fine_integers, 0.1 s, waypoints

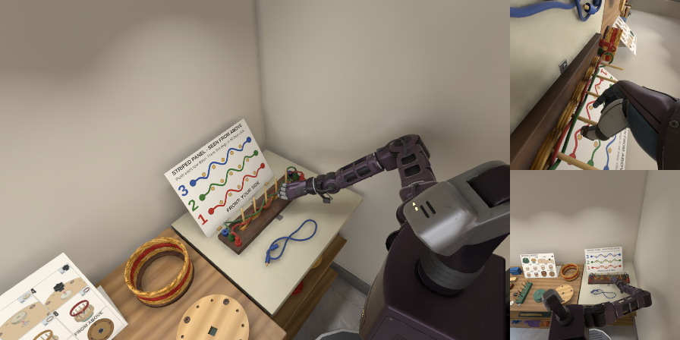R 513 -356 88, 82 -31 -49, 37 93 5, 24, tips 12 14 105, 12 64 105, 6 36 63, -8 34 56, -18 33 50. Base. Camera 155 301 908, 43 -59 -68, -84 -53 -8
51259,-35633,8821,4254,20445,-1855,2386,1236,1383,10461,1246,6417,10509,562,3639,6273,-842,3379,5569,-1829,3253,5013,0,0,0

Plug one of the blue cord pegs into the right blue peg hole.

50430,-33465,8515,6743,21050,-1366,1797,1236,1883,10461,1246,5917,10509,561,3647,6221,-843,3383,5580,-1790,3232,4952,-11,14,3
